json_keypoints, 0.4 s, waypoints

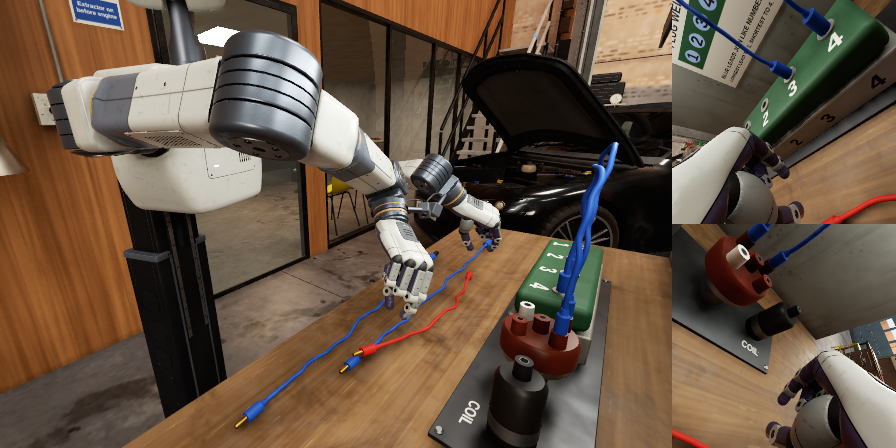R 512 -113 918, -20 -32 -93, 77 -64 6, 10, tips 15 29 125, 15 65 126, 7 43 75, -10 40 66, -21 39 59. L 655 218 914, 10 36 -93, -99 9 -8, 16, tips 15 -25 125, 15 -68 126, 7 -43 74, -10 -40 66, -21 -39 59. Base. Camera 582 -568 1202, -34 89 -30, 94 35 -3
{"right": {"points": [535.3, -75.0, 1029.1, 500.3, -103.6, 917.0, 523.2, -122.7, 918.7], "thumb": [15.2, 29.3, 124.5], "index": [15.3, 65.0, 125.5], "middle": [6.5, 43.4, 74.6], "ring": [-9.7, 40.1, 65.6], "little": [-20.7, 38.8, 59.4]}, "left": {"points": [642.4, 175.2, 1024.9, 636.8, 219.9, 912.3, 672.3, 216.7, 915.0], "thumb": [15.3, -25.2, 124.7], "index": [15.5, -68.4, 125.5], "middle": [6.7, -43.4, 74.0], "ring": [-9.6, -39.9, 66.1], "little": [-21.2, -38.7, 59.2]}, "base": [0.0, 0.0, 0.000]}

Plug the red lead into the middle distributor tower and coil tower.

{"right": {"points": [520.0, -38.2, 930.2, 453.2, -100.5, 850.9, 477.2, -118.8, 850.9], "thumb": [15.3, 29.0, 124.6], "index": [15.1, 65.1, 125.5], "middle": [6.5, 43.4, 74.7], "little": [-20.4, 38.8, 59.6]}, "left": {"points": [622.7, 176.5, 930.9, 621.0, 263.4, 846.3, 655.9, 256.8, 846.3], "thumb": [15.8, -25.4, 123.9], "index": [15.3, -67.9, 125.5], "middle": [6.6, -43.7, 73.5], "little": [-21.0, -38.6, 59.2]}}
